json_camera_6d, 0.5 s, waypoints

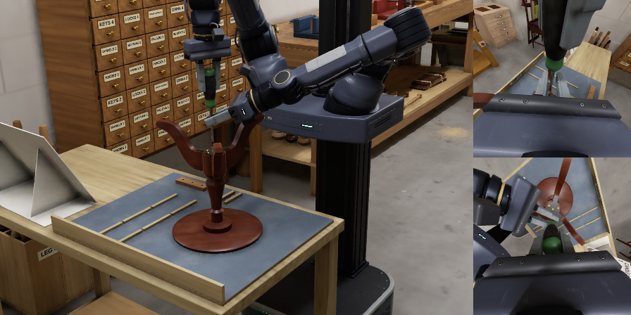R -70 -184 1624, 4 93 37, -89 20 -41, 29. L -67 -97 1661, -88 35 32, 18 -38 91, 16. Base. Camera 848, -3 -93 -37
{"right": {"position": [-0.070, -0.184, 1.624], "rotation": [0.449, 0.314, -0.836, -0.893, 0.198, -0.405], "gripper": 0.029}, "left": {"position": [-0.067, -0.097, 1.661], "rotation": [-0.442, -0.853, -0.276, 0.176, -0.384, 0.906], "gripper": 0.016}, "base": [0.000, 0.000, 0.000]}

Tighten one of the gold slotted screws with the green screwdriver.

{"right": {"position": [-0.070, -0.184, 1.627], "rotation": [-0.588, 0.310, -0.747, -0.808, -0.198, 0.554], "gripper": 0.001}, "left": {"position": [-0.067, -0.097, 1.661], "rotation": [-0.441, -0.854, -0.275, 0.175, -0.383, 0.907], "gripper": 0.016}, "base": [0.000, 0.000, 0.000]}
